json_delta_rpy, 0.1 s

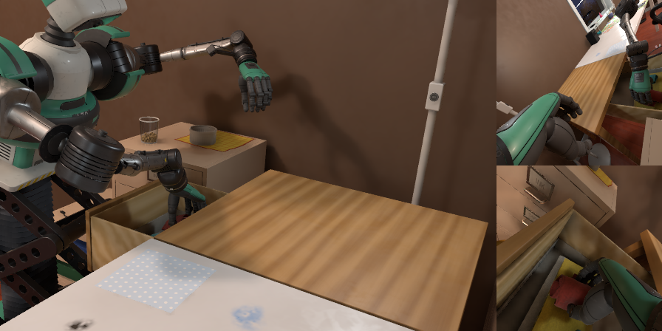R 358 134 66, -2 -9 -100, 21 97 -10, 44, tips 15 17 125, 21 76 126, 4 77 126, -12 77 122, -27 79 110. L 439 400 342, 15 -18 -97, -61 76 -24, 50, tips 15 -15 124, 21 -79 125, 4 -80 125, -13 -80 122, -27 -82 109. Base. Camera 892 -984 670, -29 90 -33, 94 33 7

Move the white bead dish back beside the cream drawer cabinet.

{"right": {"position": {"x": 0.6, "y": 1.1, "z": 0.3}, "rotation": {"roll": 0.9, "pitch": 0.0, "yaw": 0.0}, "grip": 0.51, "thumb": {"thumb_x": -0.1, "thumb_y": -1.4, "thumb_z": 0.0}, "index": {"index_x": 0.0, "index_y": 1.1, "index_z": 0.0}, "middle": {"middle_x": 0.0, "middle_y": 1.1, "middle_z": 0.0}, "ring": {"ring_x": 0.0, "ring_y": 1.0, "ring_z": 0.0}, "little": {"little_x": 0.0, "little_y": 2.1, "little_z": 0.1}}}
